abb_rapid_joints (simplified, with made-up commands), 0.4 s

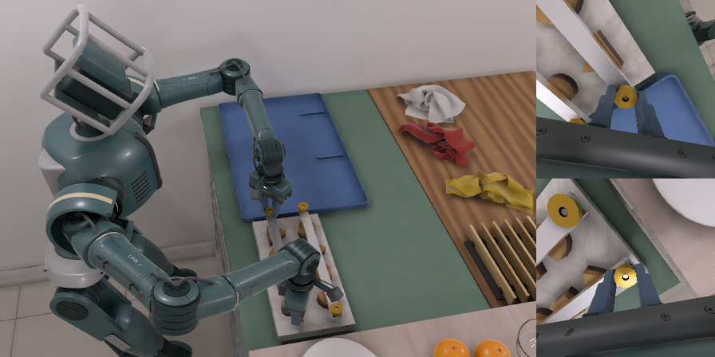R joints 102 49 -113 91 -82 77 55, 501 -282 83, -1 -1 -100, -27 -96 1, 27. L joints 94 24 -100 99 -88 82 -55, 440 56 85, 1 0 -100, -77 63 0, 27. Torso joints 385. Base. Camera 422 -1062 1239, 1 73 -68, 100 -1 0
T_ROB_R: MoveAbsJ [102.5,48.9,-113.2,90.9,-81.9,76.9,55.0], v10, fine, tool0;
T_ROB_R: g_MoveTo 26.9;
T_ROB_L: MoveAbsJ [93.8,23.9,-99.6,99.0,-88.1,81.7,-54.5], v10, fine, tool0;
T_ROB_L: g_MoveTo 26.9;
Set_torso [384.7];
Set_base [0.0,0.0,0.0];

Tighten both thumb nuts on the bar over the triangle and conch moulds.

T_ROB_R: MoveAbsJ [104.5,48.3,-116.2,91.0,-80.8,75.1,107.8], v30, fine, tool0;
T_ROB_R: g_MoveTo 15.9;
T_ROB_L: MoveAbsJ [93.3,23.6,-99.0,98.4,-87.9,82.4,-107.9], v10, fine, tool0;
T_ROB_L: g_MoveTo 15.9;
Set_base [0.0,0.2,0.0];
